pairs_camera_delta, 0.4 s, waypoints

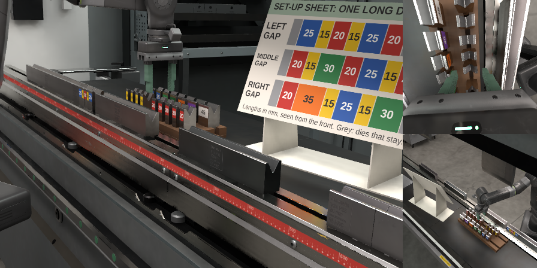R -109 -124 1356, -2 97 25, -83 12 -55, 55. Base. Camera 339, 3 -97 -25

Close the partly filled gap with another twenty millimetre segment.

position x=-3 y=+43 z=+12
